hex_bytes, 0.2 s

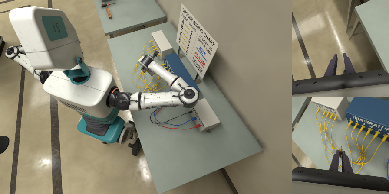R -39 826 669, -3 87 49, 66 38 -64, 11. L -590 812 856, -3 95 31, 100 0 7, 24. Base. Camera 973, -6 88 47, 100 7 0

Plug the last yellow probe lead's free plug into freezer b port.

7DE5AE97E80C8958FFFE2800800800800800800D05800800800
